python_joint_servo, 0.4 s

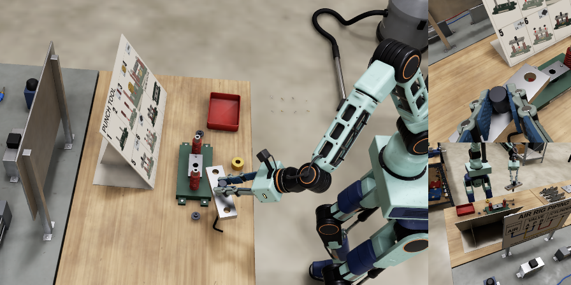R joints -8 26 34 110 -87 56 -63, 605 181 1108, 74 -29 -60, -36 -93 1, 24. Torso joints 397. Base. Camera 739 1086 2410, -6 -63 -77, -100 0 8
arm.servo_j([-0.134, 0.461, 0.600, 1.923, -1.526, 0.972, -1.091])
arm.gripper.move(0.024)
torso.move(0.397)
base.move(0.000, 0.000, 0.000)

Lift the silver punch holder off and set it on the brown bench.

arm.servo_j([-0.258, 0.567, 0.610, 1.833, -1.583, 0.999, -1.088])
arm.gripper.move(0.000)
